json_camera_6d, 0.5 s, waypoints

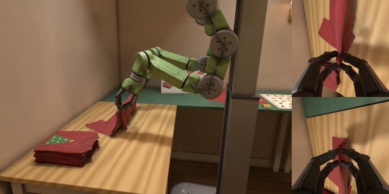R -50 -52 1367, -43 84 32, 88 46 -3, 0, tips 19 -7 146, 18 8 147, -18 7 147, -18 -10 147. L -112 46 1022, -43 84 32, 89 46 -3, 0, tips 17 3 147, 18 -13 147, -18 -13 147, -18 4 147. Base. Camera 467, -1 -96 -27
{"right": {"position": [-0.050, -0.052, 1.367], "rotation": [0.175, -0.267, 0.948, 0.885, 0.465, -0.033], "gripper": 0.000, "thumb": [0.019, -0.007, 0.146], "index": [0.018, 0.008, 0.147], "middle": [-0.018, 0.007, 0.147], "ring": [-0.018, -0.010, 0.147]}, "left": {"position": [-0.112, 0.046, 1.022], "rotation": [0.174, -0.273, 0.946, 0.886, 0.462, -0.030], "gripper": 0.000, "thumb": [0.017, 0.003, 0.147], "index": [0.018, -0.013, 0.147], "middle": [-0.018, -0.013, 0.147], "ring": [-0.018, 0.004, 0.147]}, "base": [0.000, 0.000, 0.000]}

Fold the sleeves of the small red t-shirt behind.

{"right": {"position": [-0.007, -0.011, 1.371], "rotation": [0.168, -0.270, 0.948, 0.893, 0.449, -0.030], "gripper": 0.000, "thumb": [0.018, 0.018, 0.130], "index": [0.018, -0.029, 0.122], "middle": [-0.018, -0.031, 0.120], "ring": [-0.018, 0.028, 0.122]}, "left": {"position": [-0.069, 0.087, 1.026], "rotation": [0.174, -0.275, 0.945, 0.890, 0.454, -0.032], "gripper": 0.001, "thumb": [0.019, -0.024, 0.129], "index": [0.018, 0.026, 0.123], "middle": [-0.018, 0.026, 0.122], "ring": [-0.018, -0.033, 0.119]}, "base": [0.000, 0.000, 0.000]}
